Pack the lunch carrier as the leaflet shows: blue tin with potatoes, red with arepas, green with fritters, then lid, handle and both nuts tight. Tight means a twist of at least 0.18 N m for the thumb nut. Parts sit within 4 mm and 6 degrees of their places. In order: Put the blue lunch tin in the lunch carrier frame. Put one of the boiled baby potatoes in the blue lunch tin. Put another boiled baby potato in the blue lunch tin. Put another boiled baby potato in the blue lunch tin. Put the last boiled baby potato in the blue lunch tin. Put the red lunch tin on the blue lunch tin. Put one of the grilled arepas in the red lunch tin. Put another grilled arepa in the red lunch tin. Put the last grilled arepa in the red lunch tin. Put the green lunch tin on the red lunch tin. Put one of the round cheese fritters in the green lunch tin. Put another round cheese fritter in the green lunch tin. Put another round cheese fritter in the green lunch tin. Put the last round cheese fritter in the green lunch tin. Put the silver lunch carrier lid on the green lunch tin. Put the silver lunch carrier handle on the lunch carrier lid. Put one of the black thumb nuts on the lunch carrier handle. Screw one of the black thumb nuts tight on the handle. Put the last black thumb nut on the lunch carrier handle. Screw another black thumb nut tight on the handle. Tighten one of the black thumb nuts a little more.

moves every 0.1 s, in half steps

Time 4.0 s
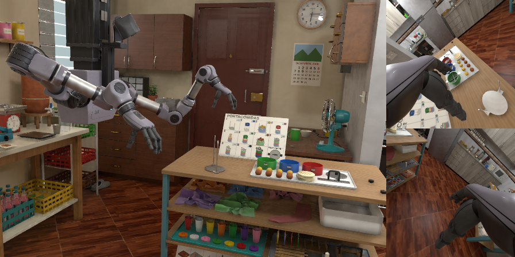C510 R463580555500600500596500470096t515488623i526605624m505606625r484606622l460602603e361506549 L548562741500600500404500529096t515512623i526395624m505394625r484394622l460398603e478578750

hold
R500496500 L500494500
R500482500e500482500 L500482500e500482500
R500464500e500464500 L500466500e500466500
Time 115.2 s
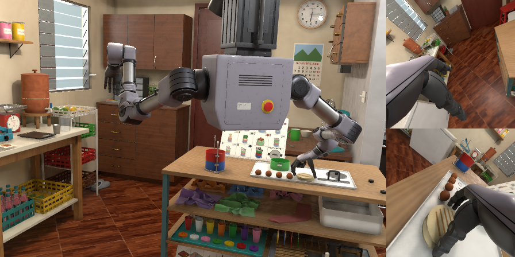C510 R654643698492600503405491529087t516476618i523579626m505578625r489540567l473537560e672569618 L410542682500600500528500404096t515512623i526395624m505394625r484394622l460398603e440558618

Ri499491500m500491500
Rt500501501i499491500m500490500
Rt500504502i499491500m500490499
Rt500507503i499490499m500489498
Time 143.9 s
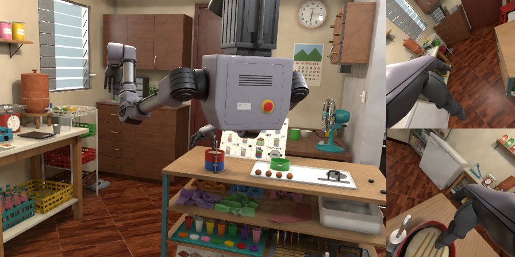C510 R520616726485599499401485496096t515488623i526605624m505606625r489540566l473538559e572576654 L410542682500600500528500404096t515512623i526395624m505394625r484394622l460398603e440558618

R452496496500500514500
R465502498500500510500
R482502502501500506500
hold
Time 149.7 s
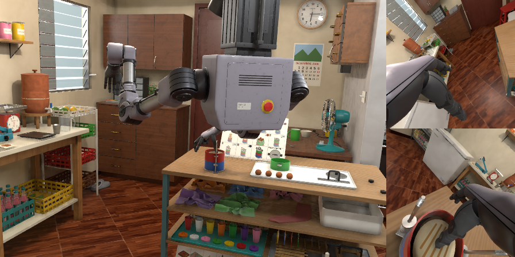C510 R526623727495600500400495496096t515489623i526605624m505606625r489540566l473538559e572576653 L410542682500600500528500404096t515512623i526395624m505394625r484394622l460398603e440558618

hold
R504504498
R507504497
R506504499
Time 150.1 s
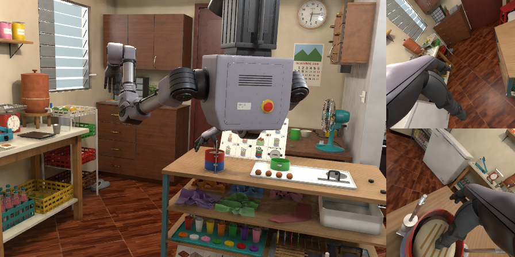C510 R527623727495600500400495496096t515488623i526605624m505606625r489540566l473538559e572577653 L410542682500600500528500404096t515512623i526395624m505394625r484394622l460398603e440558618

R503500499
R500488500t501499499
R494476498499500504500t501500499
R477472499500500510500t500500501
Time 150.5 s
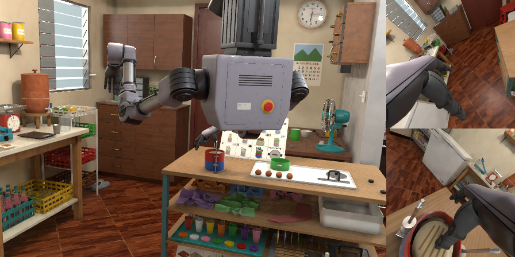C510 R526620726493600500400493496096t516488622i526605624m505606625r489540566l473538559e572577653 L410542682500600500528500404096t515512623i526395624m505394625r484394622l460398603e440558618

R461482497500500514500
R449488497499500516500
R451492498499500516500
R462500498500500514500
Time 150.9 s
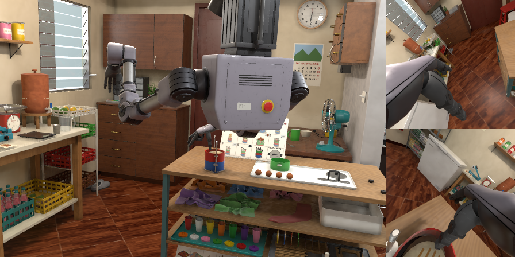C510 R516617726482598499402482496096t515487623i526605624m505606625r489540566l473538559e570575654 L410542682500600500528500404096t515512623i526395624m505394625r484394622l460398603e440558618

R477510499500500510500
R488518499
R496520499
R500522500
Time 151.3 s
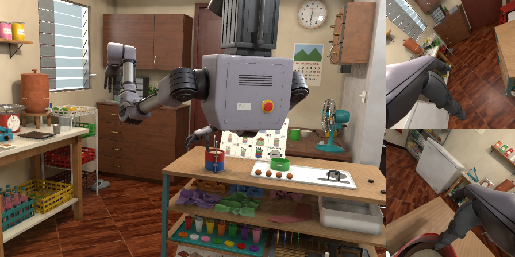C510 R513621726479598499402479496096t515487623i526605624m505606625r489540566l473538559e570575654 L410542682500600500528500404096t515512623i526395624m505394625r484394622l460398603e440558618

R500520500
R502516501
R502510501
R500506500
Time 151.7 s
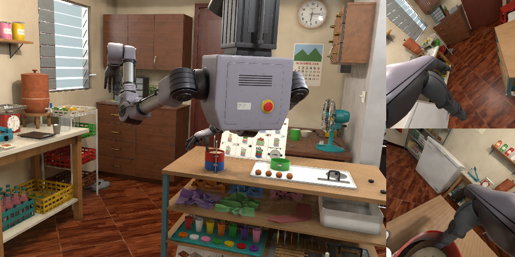C510 R513623726479598499402479496096t515487623i526605624m505606625r489540566l473538559e570574654 L410542682500600500528500404096t515512623i526395624m505394625r484394622l460398603e440558618

hold
R501508498499500497500
R501508498500500493500
R501510498500500490500
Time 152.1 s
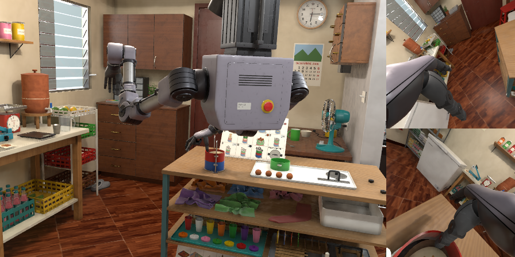C510 R513624726483599500401483496096t515488623i526605624m505606625r489540566l473538559e569574654 L410542682500600500528500404096t515512623i526395624m505394625r484394622l460398603e440558618

R499510497501500488500
R501510498501500488500
R501510498500500490500
hold
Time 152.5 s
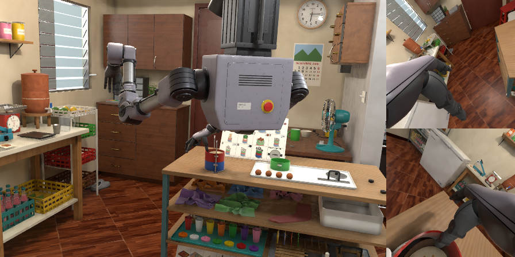C510 R514625726491600500400491496096t515489623i526605624m505606625r489540566l473538559e567572655 L410542682500600500528500404096t515512623i526395624m505394625r484394622l460398603e440558618

hold
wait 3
R501498498t500499499
R501490498
R499486497500500510500t500498499
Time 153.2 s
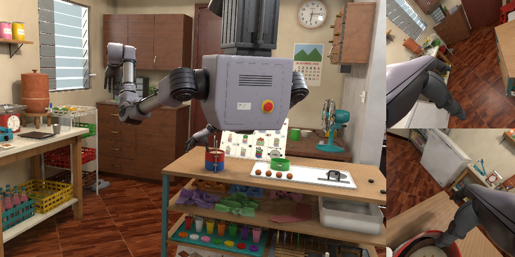C510 R514624726491600499400491496096t515489623i526605624m505606625r489540566l473538559e566572654 L410542682500600500528500404096t515512623i526395624m505394625r484394622l460398603e440558618

R500484500501500520500
R503490499499500523500t500499500
R502492501499500523500
R500500500499500516500
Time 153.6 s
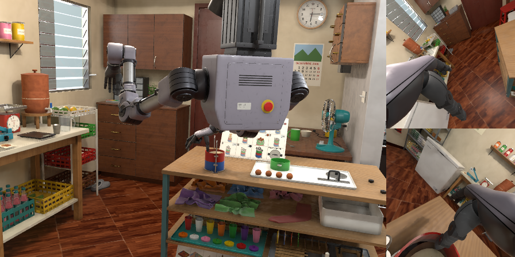C510 R513622726477597500403477496096t515487622i526605624m505606625r489540566l473538559e571576653 L410542682500600500528500404096t515512623i526395624m505394625r484394622l460398603e440558618

R500510500
R500508500
R500506500t500501501
R501510498500500490500
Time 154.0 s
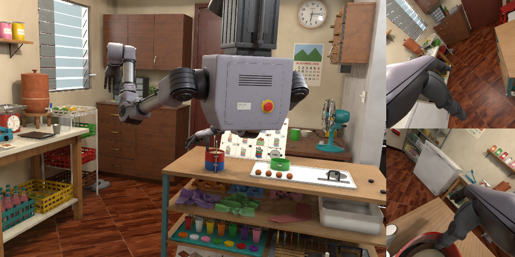C510 R513622726474597499403474497096t515487622i526605624m505606625r489540566l473538559e571576654 L410542682500600500528500404096t515512623i526395624m505394625r484394622l460398603e440558618

R501514498501500481500
R501516498501498477500
R502516497500498478500
R503512499500500486500
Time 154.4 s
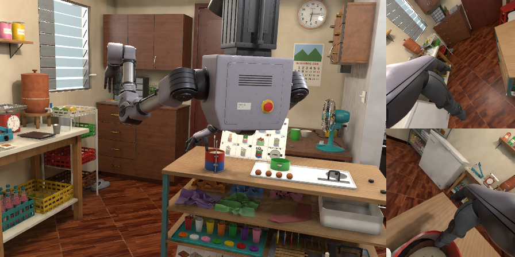C510 R513625726489599500401489496096t515489623i526605624m505606625r489540566l473538559e567572654 L410542682500600500528500404096t515512623i526395624m505394625r484394622l460398603e440558618

hold
R503504499
Rt500498499
hold
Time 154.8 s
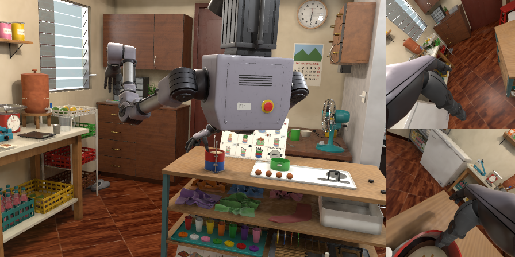C510 R514625726492600500400492496096t515489623i526605624m505606625r489540566l473538559e566572654 L410542682500600500528500404096t515512623i526395624m505394625r484394622l460398603e440558618

hold
Rt500498499
hold
Rt500497498
Rt500499499
Rt500502500
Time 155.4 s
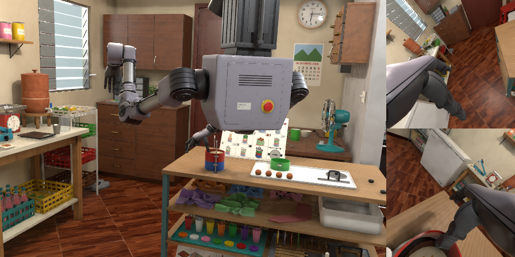C510 R514625726492600500400492496096t515489622i526605624m505606625r489540566l473538559e566572654 L410542682500600500528500404096t515512623i526395624m505394625r484394622l460398603e440558618

Rt501503501
Rt501504502
hold
hold
hold
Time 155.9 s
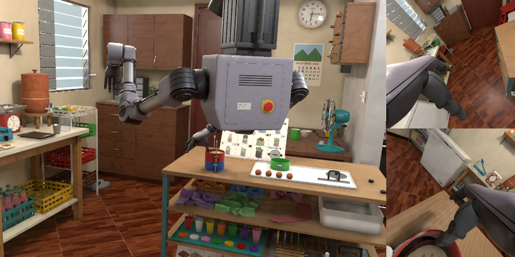C510 R514625726492600500400492496096t515491623i526605624m505606625r489540566l473538559e566571654 L410542682500600500528500404096t515512623i526395624m505394625r484394622l460398603e440558618

R499504497t500502500
hold
hold
hold
Rt501501500
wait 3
R498494499499500504500
R497486498499500509500
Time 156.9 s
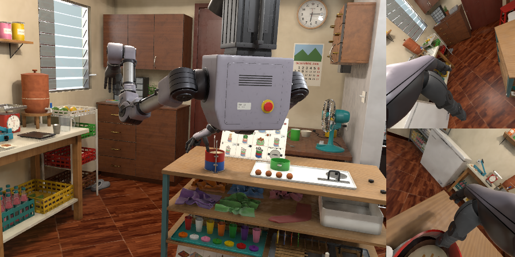C510 R514625726491600500400491496096t516491623i526605624m505606625r489540566l473538559e567572654 L410542682500600500528500404096t515512623i526395624m505394625r484394622l460398603e440558618

R498478499t500500501
R502476501t499497500
R513476502500500500500t499497500
R528482502501500496500
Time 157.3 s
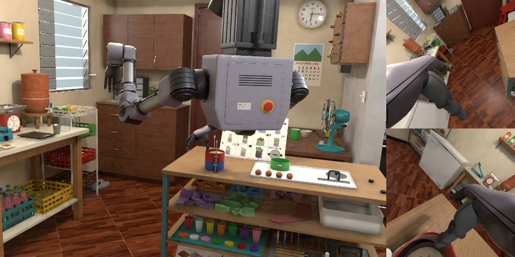C510 R514620726488599500401488496096t515489623i526605624m505606625r489540566l473538559e567573654 L410542682500600500528500404096t515512623i526395624m505394625r484394622l460398603e440558618

R549492502500500493500t500499500
R558500504500500493500
R554510503500500493500
R538516502499500494500
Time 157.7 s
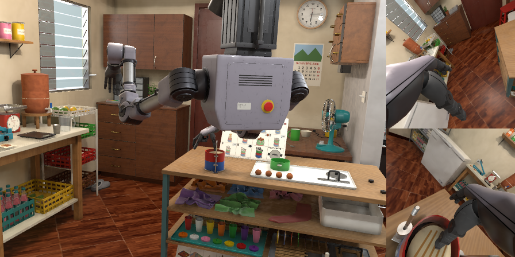C510 R525620726493600500400493496096t515488623i526605624m505606625r489540566l473538559e572577653 L410542682500600500528500404096t515512623i526395624m505394625r484394622l460398603e440558618

R519520501
R507520500
R500512500
hold
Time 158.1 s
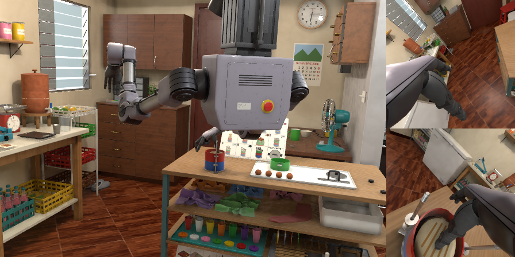C510 R528623727494600500400494496096t515487623i526605624m505606625r489540566l473538559e573577653 L410542682500600500528500404096t515512623i526395624m505394625r484394622l460398603e440558618

R497504498
R492504497500500500500
R488504497
R488502497
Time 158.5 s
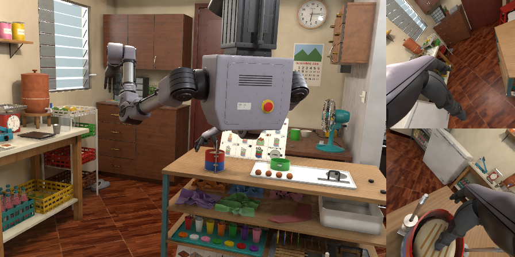C510 R527623726495600500400495496096t515485622i526605624m505606625r489540566l473538559e572577653 L410542682500600500528500404096t515512623i526395624m505394625r484394622l460398603e440558618

Rt500504501
hold
Rt500505502
R498502499t500505502
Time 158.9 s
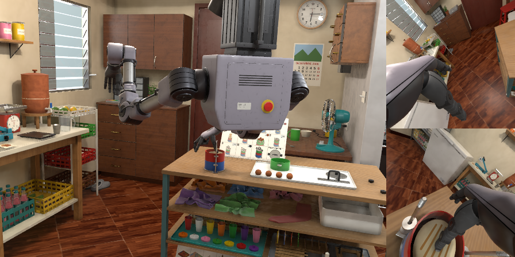C510 R526623726495600500400495496096t515486622i526605624m505606625r489540566l473538559e572577653 L410542682500600500528500404096t515512623i526395624m505394625r484394622l460398603e440558618

hold
Rt501505502
hold
R494502498t501505502
R489502498
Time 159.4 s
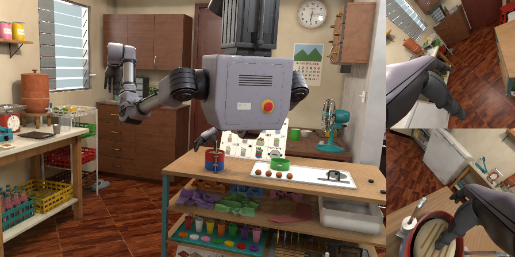C510 R526623726495600500400495496096t515487623i526605624m505606625r489540566l473538559e572577653 L410542682500600500528500404096t515512623i526395624m505394625r484394622l460398603e440558618

Rt501506502
R496500499
R503486499
R508470498
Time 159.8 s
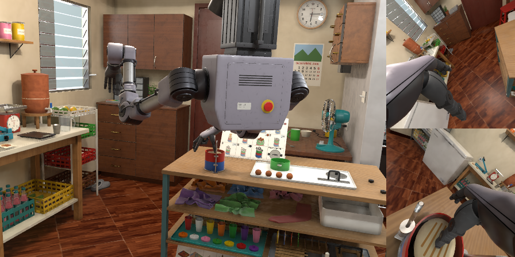C510 R525622726495600500400495496096t515491624i526605624m505606625r489540566l473538559e571576653 L410542682500600500528500404096t515512623i526395624m505394625r484394622l460398603e440558618

R523468499t500499500
R530474499t500496499
R523488499
R507496500
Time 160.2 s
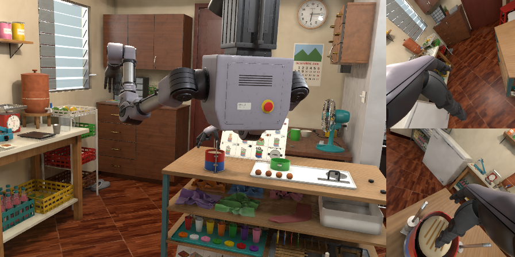C510 R529616726495600500400495496096t516489623i526605624m505606625r489540566l473538559e574578652 L410542682500600500528500404096t515512623i526395624m505394625r484394622l460398603e440558618

hold
hold
hold
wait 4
R481506499
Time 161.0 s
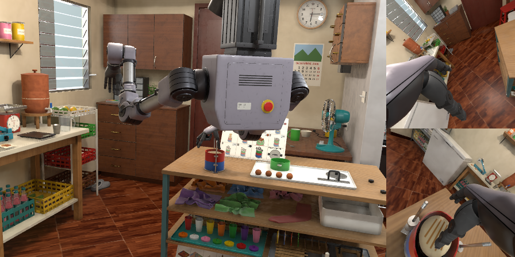C510 R529617726495600500400495496096t516488623i526605624m505606625r489540566l473538559e574578653 L410542682500600500528500404096t515512623i526395624m505394625r484394622l460398603e440558618

R464514500
R458520501
R468524500
R483524500
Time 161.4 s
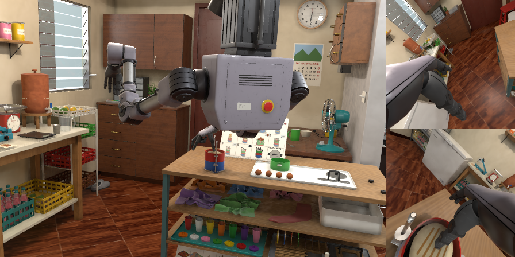C510 R522621726495600499400495496096t516488623i526605624m505606625r489540566l473538559e570575653 L410542682500600500528500404096t515512623i526395624m505394625r484394622l460398603e440558618

R493520500
R500512500
Rt499500500
R507504500t499500500
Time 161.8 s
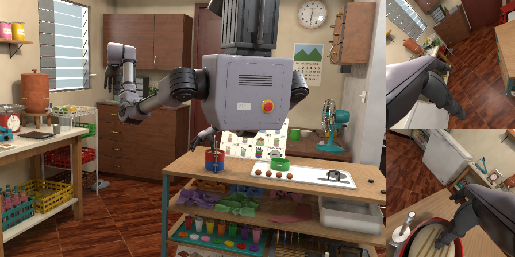C510 R521623726495600500400495496096t515488623i526605624m505606625r489540566l473538559e569575653 L410542682500600500528500404096t515512623i526395624m505394625r484394622l460398603e440558618

R515504503
R518504505
R518504505
hold
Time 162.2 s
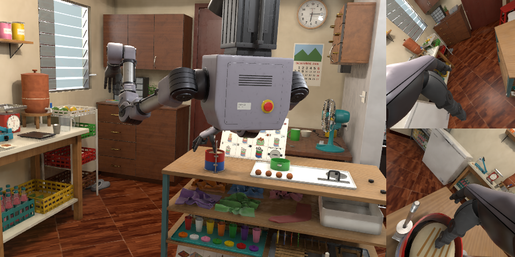C510 R524623727495600500400495496096t515489623i526605624m505606625r489540566l473538559e571575654 L410542682500600500528500404096t515512623i526395624m505394625r484394622l460398603e440558618

R509502501t499498499
R503488499
R497472498499500504500
R481470496499500512500
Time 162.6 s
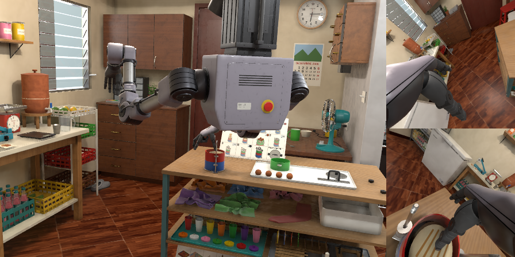C510 R524619727493600500400493496096t514487622i526605624m505606625r489540566l473538559e571576654 L410542682500600500528500404096t515512623i526395624m505394625r484394622l460398603e440558618

R466480493499500519500t501501501
R461488493499500523500
R463490494499500523500
R472496495499500519500
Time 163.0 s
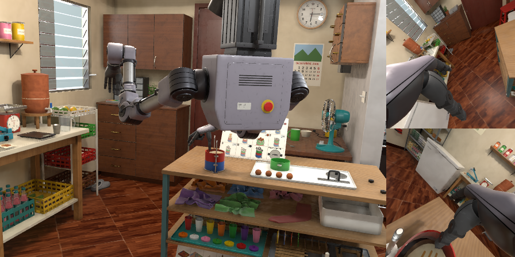C510 R516616726478598499403478496096t515488623i526605624m505606625r489540566l473538559e571576653 L410542682500600500528500404096t515512623i526395624m505394625r484394622l460398603e440558618

R481500496499500512500
R489502498
R496500499501500503500
hold
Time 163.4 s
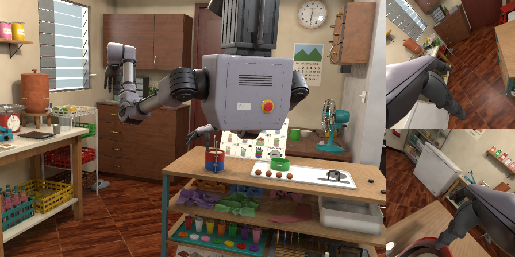C510 R514616725474597499403474496096t515488623i526605624m505606625r489540566l473538559e571577653 L410542682500600500528500404096t515512623i526395624m505394625r484394622l460398603e440558618

hold
hold
R500512500
R500522500
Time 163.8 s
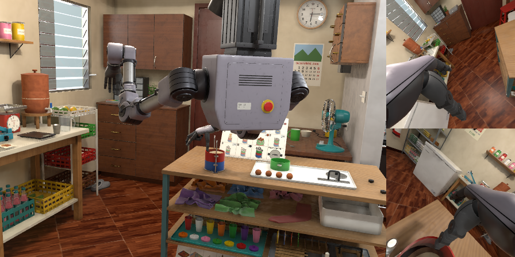C510 R514618725474597499404474496096t515488623i526605624m505606625r489540566l473538559e571577653 L410542682500600500528500404096t515512623i526395624m505394625r484394622l460398603e440558618

R500524500500498500500
R500520500
R497518501
R498516499
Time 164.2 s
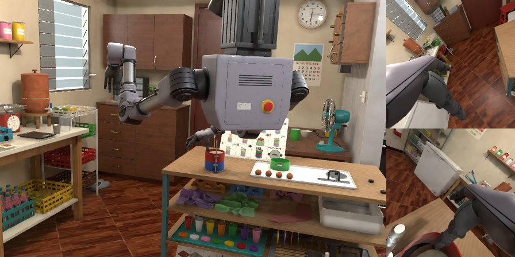C510 R513622725474597499404474495096t515488623i526605624m505606625r489540566l473538559e572577653 L410542682500600500528500404096t515512623i526395624m505394625r484394622l460398603e440558618

hold
R500506500499500497500
R501510498500500490500t499500500
R501514498501500484500
